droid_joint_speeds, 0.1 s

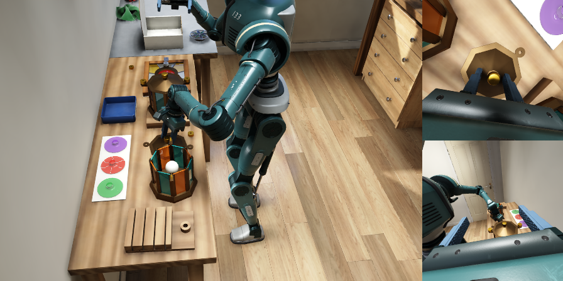R joints 19 32 13 124 -60 84 -39, 347 -160 388, 3 100 -7, 100 -3 8, 110. L joints 61 55 -93 121 -135 79 105, 391 236 36, 26 13 -96, 52 -85 2, 46. Torso joints 493. Base. Camera 286 1304 1033, -4 -73 -69, -100 6 0

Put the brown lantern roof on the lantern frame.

[0.00, 0.00, 0.00, 0.00, 0.00, 0.00, 0.00, 0.00, 0.00, -0.01, 0.01, 0.00, 0.01, 0.03, 0.04, 0.94, 0.000, 0.000, 0.000, 0.00]
